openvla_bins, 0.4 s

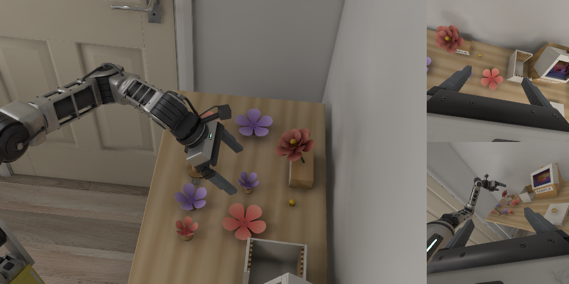R -384 302 946, 73 -47 49, 59 80 -11, 110. L 45 57 1228, 65 57 51, -14 74 -66, 110. Base. Camera 1221, 1 -64 -77

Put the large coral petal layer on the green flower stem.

128 128 128 128 128 128 255 146 178 181 134 121 130 255 128 128 128
